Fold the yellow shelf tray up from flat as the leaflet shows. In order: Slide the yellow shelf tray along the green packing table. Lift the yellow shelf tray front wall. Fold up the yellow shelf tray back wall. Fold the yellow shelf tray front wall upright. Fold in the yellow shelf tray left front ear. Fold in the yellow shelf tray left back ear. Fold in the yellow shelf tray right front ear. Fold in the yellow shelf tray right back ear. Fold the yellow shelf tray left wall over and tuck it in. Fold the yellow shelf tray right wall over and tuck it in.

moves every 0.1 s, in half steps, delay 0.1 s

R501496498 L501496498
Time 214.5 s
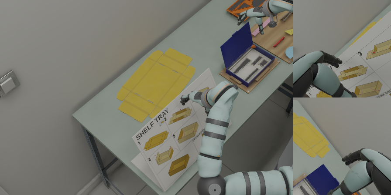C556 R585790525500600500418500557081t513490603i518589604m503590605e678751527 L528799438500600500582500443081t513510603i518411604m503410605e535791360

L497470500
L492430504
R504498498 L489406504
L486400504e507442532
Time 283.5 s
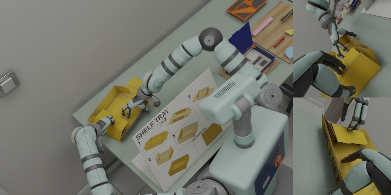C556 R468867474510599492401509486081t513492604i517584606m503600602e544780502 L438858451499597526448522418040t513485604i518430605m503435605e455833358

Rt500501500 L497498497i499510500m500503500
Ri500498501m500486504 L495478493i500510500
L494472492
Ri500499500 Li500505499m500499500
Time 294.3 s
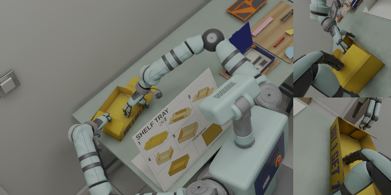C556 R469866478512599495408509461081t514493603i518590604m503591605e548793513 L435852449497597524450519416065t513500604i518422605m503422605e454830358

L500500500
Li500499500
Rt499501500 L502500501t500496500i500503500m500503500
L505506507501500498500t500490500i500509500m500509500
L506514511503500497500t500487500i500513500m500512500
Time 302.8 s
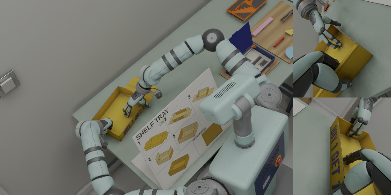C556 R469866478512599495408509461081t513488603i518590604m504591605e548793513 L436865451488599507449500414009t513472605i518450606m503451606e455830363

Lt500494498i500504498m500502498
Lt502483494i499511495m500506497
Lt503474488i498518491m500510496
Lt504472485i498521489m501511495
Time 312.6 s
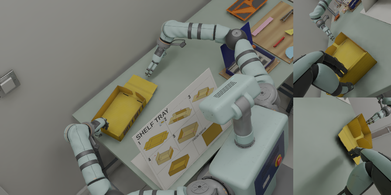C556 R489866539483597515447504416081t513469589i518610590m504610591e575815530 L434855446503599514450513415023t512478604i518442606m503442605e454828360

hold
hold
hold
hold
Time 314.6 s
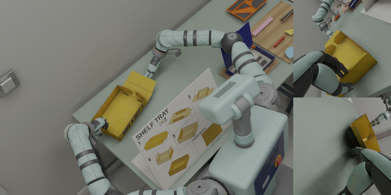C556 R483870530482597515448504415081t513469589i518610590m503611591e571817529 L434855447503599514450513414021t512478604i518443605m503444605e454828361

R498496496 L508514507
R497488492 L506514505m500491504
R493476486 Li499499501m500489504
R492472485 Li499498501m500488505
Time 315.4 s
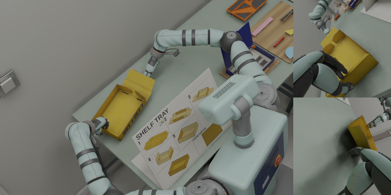C556 R482866527482597515448504415081t513469589i518610590m503611591e570815529 L434855448503599513450513414018t512478604i517444605m504449603e454828362

Lm499481506
Lm499480506
R503498500 Lm499479506
Rm499500500 Lm499479506
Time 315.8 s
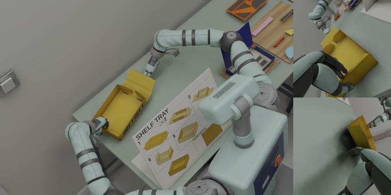C556 R482866527482597515448504415081t513469589i518610590m504611590e570815529 L434855448503599513450513414020t512478604i517443605m504447604e454828362

Li501500500m499479506
Lm499479505
Lm499479505
Lm499479505
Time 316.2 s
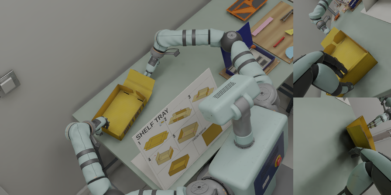C556 R482866527482597515448504415081t513469589i518610590m503610591e571815529 L434855448503599513450513414022t512478604i518443605m503443605e454828362

hold
Rt500501502i500499501m500499501
R491496487497500497500t500507507i500493506m500493506 L505514504i500502500m499482505
R479492469494500495500t500511509i500488509m500488509 L505514507
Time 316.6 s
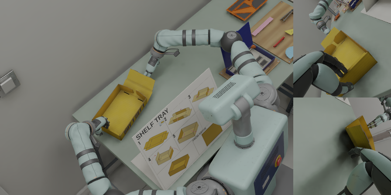C556 R482866526483597515448504415081t512470590i518609590m504610592e571815529 L434855448503599514450513414023t512478604i518442605m503442605e454828362

R477486462492500493500t500511508i500488509m500488509e465492486 L505514507
R477482462491500492500i500488508m500488508e466488484 Li499504499m499484504
R479472463491500492500i500495503m500495503
R482466469491500492500t500503502i500494504m500495503 Li499504499m499485503
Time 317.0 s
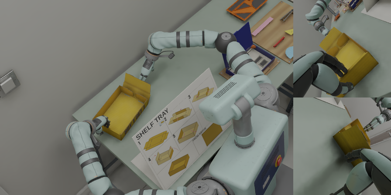C556 R477863518488599509448501415081t513481599i518596601m504595602e564813526 L435855449503599514450513414024t512478604i518442606m503441606e454828362

R484458473492500493500t500505502e471498485 L503514503m500489503
R484454476492500493500t500504503i500498501m500499501e469504484 Lm501511497
R486454477t500506502i500491503m500495501e475500486 Lm501515496
R489456480498502499500t500498499i500499500m499500500e482492490 Li500495502m500513496
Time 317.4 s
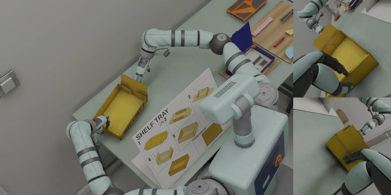C556 R473853512493600503448499415081t512485601i518591603m504592604e558812524 L435855449504599513450513414023t512478604i517450603m503433608e454828363

R493470486t500502501m500501500 Li501492503m500507498
Li501489504
Rt500502501m500503499 Li501487504
Rm500503499 Li501485505
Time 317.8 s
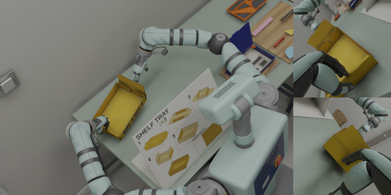C556 R472848510493600503447499415081t512487602i517587605m504590605e557810522 L435855449503599513450513414017t512478604i517452603m503443605e454828363

Li501483505
R505514504502498501500m500503499 Li501481504
R509536511 Li501483503
R509546513503500503500 Li500495500m500499501
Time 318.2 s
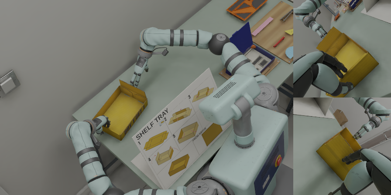C556 R472851510493600503448499414081t513488602i517588605m504592604e557811523 L435855449503599513450513414024t512478604i518437607m503445604e454828363

R511544515505500504500m499501500 Li499506499
R517538523506500502500 Li499509498m500497503
R522532532504500501500 Li500508498m500496503
R524522537503500503500 Li500504499
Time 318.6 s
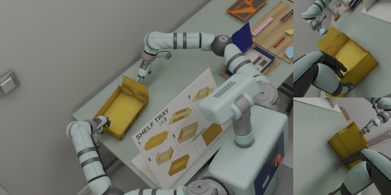C556 R476861515491599506448501415081t512488602i517588605m503594604e561816525 L435855449503599513450513414022t512478604i518441606m504446603e454828363

R525516538506500502500m501499500 Lm500495504
R524512537506500502500m501498501 L503496500492500503500
R519506530504500501500 L505478504484500510500i500501500m500494504
R514502517m500499500 L519476527480500511500
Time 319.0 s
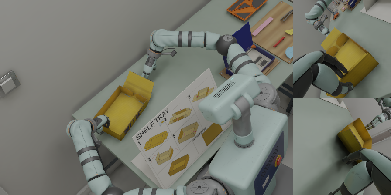C556 R481865524489599510448503415081t512488602i517588604m504593604e566819527 L435854449501600509450509414022t512478604i518443605m504443606e454827363

R509498505502500501500 L536486553478500513500m500501499
L541512562478500513500m500503498
L538538560480500511500
R500498497 L529552543489498506500
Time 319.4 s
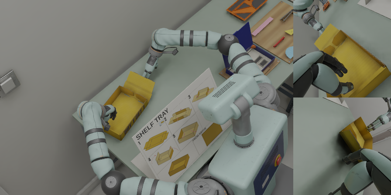C556 R482865526488599511448503415081t512488602i517588604m503592604e568819528 L442855460492599493450490414022t512478604i518443605m504442606e455821375

L516554522497498503500
L509544505
L504528498
L503518497
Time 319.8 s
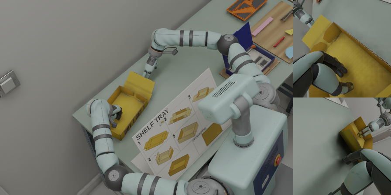C556 R481865526488599511448503415081t512488602i517589604m503592604e568819528 L445866465490599489451485414022t512478604i518443605m504443605e457826382

L503514497
L500514497
Li501497501
hold
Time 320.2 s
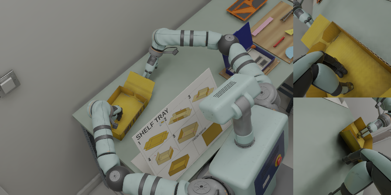C556 R482865526488599511448503415081t512488602i517589604m503592604e568819528 L445867466490599490451487414019t512478604i517447604m504445605e457827382

L498512493i501495502
Lm500498501
Li501494502
Li501493502
hold
R500496497 Li501492502m499498501
R498496496
Li501492502m499498501
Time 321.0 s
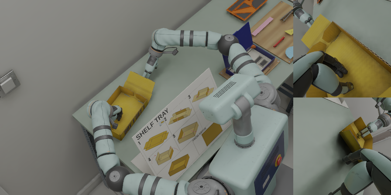C556 R482865526488599511448503415081t512488602i518589604m503592604e568819528 L445867466490599490451487414020t512478604i518446605m503444605e457827382

Li501491502
Lm500497501
Li501490502
R497490495t500504501i500495501m500496501
R492474488496500499500t500510502i500489501m500490501e488486495 Li501490503
R487460478493500499500t500511502i500494501m500489501e482480493 Le502500504
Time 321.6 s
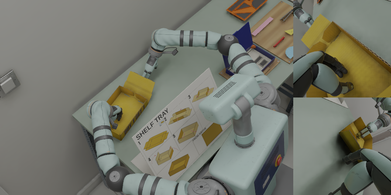C556 R481864525488599511448503415081t512488602i517588604m503591604e567819528 L445867465490599490451487414021t512478604i518445605m503443605e457827382

R482454472493500499500t500509501m500494500 Li502489503
R479450466494500498500t500503500i500500499m500499500 Lm501499501
R477454462494500498500t500507501i500496500m500498500 Lm501500500
R474460459493500499500t500514501i500491501m500495500 Li501488501
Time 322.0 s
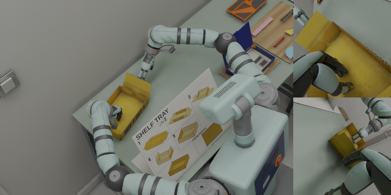C556 R478855519489599506448499415070t513499604i517582605m504582605e563814526 L445867465490599490451487414021t512478604i518445606m503442606e457826382

R474466459493500499500t500501500i500499500m500497500
R476474461493500499500m500498500 Li501487501m500501500
R479484463494500500500t500493499e472510486
R479488463494500500500
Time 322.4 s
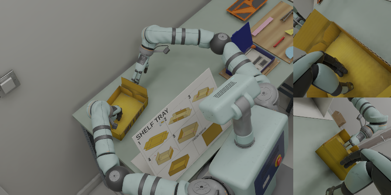C556 R472848510490600500448495415061t512504605i517577606m504578605e558811523 L445867465490599490451487414021t512478604i518445605m504442605e457826382

R479492463493500502500m500501500 Li501487502m499501500
R481498467490500505500 Li501486502m499501500
R485508474490500505500
R489516482493500505500
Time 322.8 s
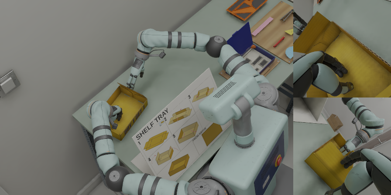C556 R468846502489599495448490415065t512500604i517578605m504578605e554814521 L445867465490599490451487414021t512478604i518445605m503443605e457826382

R490518484493500505500 Li501486502
R492520485492500506500
R494520489493500505500 Li501485502
R495516493495500503500i501503499
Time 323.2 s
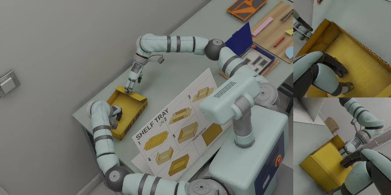C556 R465850499485598489449483416065t512500604i517577606m504578605e554818521 L445867465490599490451487414021t512478604i518444605m503443605e457826382

R498508496496500502500 Li502485502
hold
Ri500502500
Li502485502
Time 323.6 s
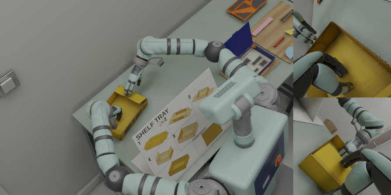C556 R465852498483598486449479416066t512500604i518579605m504578605e554820521 L445867465490599490451487414021t512478604i518444605m503443605e457826382

Li501484502
hold
R502502501
hold
hold
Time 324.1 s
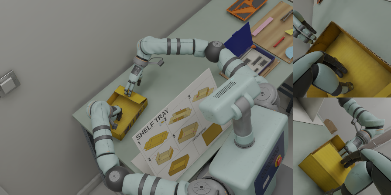C556 R465853498483598486449479416066t512500604i518580605m504578605e554821521 L445867465490599490451487414021t512478604i518444605m503443605e457826382

R497506495499500502500t500503500i500497500m500498500 Li502484501
R494514489t500508500i500491500m500493500
R494516489499500502500t500513500i500486500m500488500
R495514490t500512500i500486500m500488500
